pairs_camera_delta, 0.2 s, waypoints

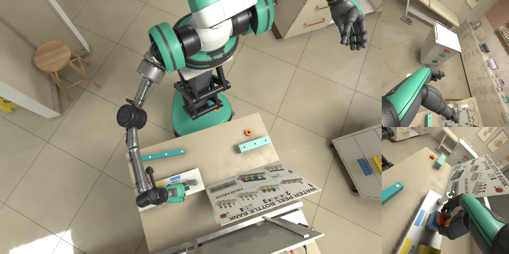R -63 283 950, -1 27 96, 98 -17 6, 31, tips 14 23 125, 24 69 126, 7 69 125, -10 40 66, -21 39 60. L 523 -271 663, 4 100 7, -88 7 -47, 96, tips 15 12 123, 21 -106 124, 4 -106 125, -13 -107 122, -28 -104 102. Base. Camera 1110, 0 -27 -96

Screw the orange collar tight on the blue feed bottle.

R: position x=+0 y=-1 z=+1 rotation rx=+0.0 ry=+8.0 rz=+26.9 grip=-18 thumb thumb_x=+5 thumb_y=+28 thumb_z=-10 index index_x=-2 index_y=-15 index_z=-5 middle middle_x=-1 middle_y=-14 middle_z=-6 ring ring_x=+0 ring_y=+0 ring_z=-3 little little_x=+0 little_y=+0 little_z=-3 | L: position x=-1 y=+0 z=+0 rotation rx=+0.0 ry=+0.0 rz=-0.1
